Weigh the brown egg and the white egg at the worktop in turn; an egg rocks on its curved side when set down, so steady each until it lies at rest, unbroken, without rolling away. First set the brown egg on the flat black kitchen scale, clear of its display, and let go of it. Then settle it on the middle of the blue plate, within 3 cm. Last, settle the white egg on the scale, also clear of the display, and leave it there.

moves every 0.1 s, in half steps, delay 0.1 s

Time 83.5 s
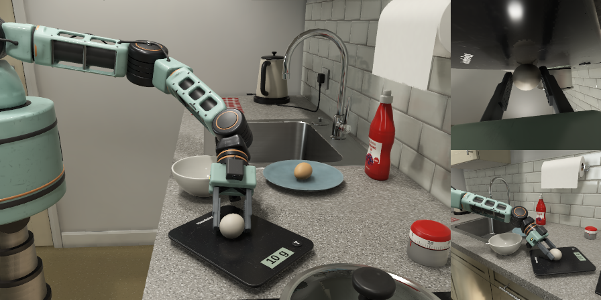C519 R503589398497555417599511504044e447527517

hold
hold
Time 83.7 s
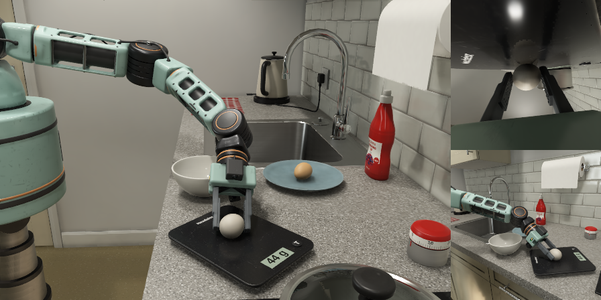C519 R503589398497555417599511504044e447527517

R498498500500500500505
hold
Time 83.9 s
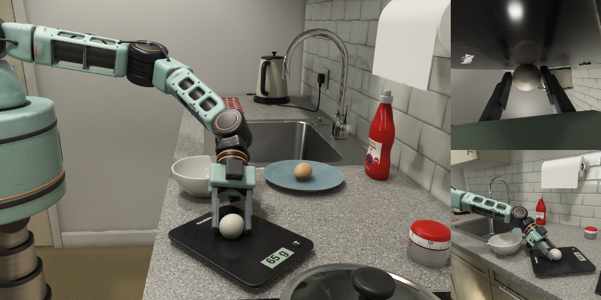C519 R502589398497555417599511504050e447527517

R500498500500500500504
R500498500
